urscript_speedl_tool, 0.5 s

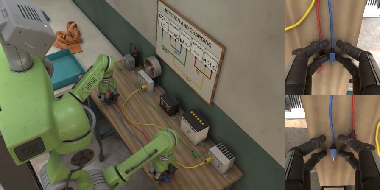R 91 1173 663, 1 100 0, 85 -1 52, 22, tips 19 -20 147, 18 18 147, -18 20 147, -18 -20 147. L -173 1173 1097, 0 100 0, -86 0 -52, 13, tips 18 14 147, 18 -15 147, -18 -15 147, -18 15 147. Base. Camera 1189, 0 72 70, 100 0 0

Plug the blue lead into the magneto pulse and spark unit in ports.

speedl(in_tool([0.000, -0.001, 0.000, 0.00, 0.00, 0.00]), a=5) # right
rq_move(248) # right
set_thumb([0.000, 0.014, 0.001]) # right
set_index([0.000, -0.015, 0.001]) # right
set_middle([0.000, -0.014, 0.001]) # right
set_ring([0.000, 0.014, 0.001]) # right
speedl(in_tool([0.000, 0.001, 0.000, 0.00, 0.00, 0.00]), a=5) # left
rq_move(255) # left
set_thumb([0.000, -0.015, 0.000]) # left
set_index([0.000, 0.014, 0.000]) # left
set_middle([0.000, -0.003, 0.001]) # left
set_ring([0.000, 0.002, 0.000]) # left
set_base([0.000, 0.000, 0.000])
